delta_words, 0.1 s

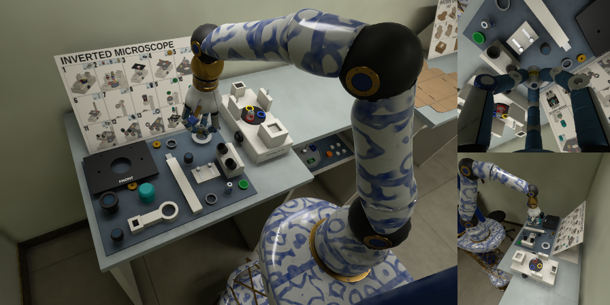R 1 558 517, 0 100 0, -73 0 68, 18, tips 0 -17 146, 15 8 146, -15 8 146. Base. Camera 754, 11 78 62, 99 -14 0

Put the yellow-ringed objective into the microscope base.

R right 24 away 33 ccw 20 close 15t500513494i483490490m517491490 B500500500
